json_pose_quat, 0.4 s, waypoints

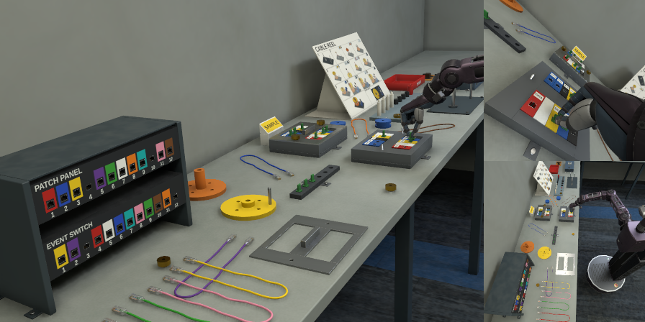R 454 -527 70, 5 -1 -100, 97 -24 5, 0, tips 13 33 105, 14 45 105, 5 38 54, -9 34 48, -18 34 44. Base. Camera 256 1039 529, 40 -86 -32, -91 -40 -8
{"arm": {"position": [0.454, -0.527, 0.070], "rotation": [0.019, 0.786, 0.618, 0.015], "gripper": 0.000, "thumb": [0.013, 0.033, 0.105], "index": [0.014, 0.045, 0.105], "middle": [0.005, 0.038, 0.054], "ring": [-0.009, 0.034, 0.048], "little": [-0.018, 0.034, 0.044]}, "base": [0.000, 0.000, 0.000]}

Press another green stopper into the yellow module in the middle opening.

{"arm": {"position": [0.456, -0.528, 0.068], "thumb": [0.014, 0.040, 0.102], "index": [0.015, 0.038, 0.103], "ring": [-0.008, 0.034, 0.049]}}
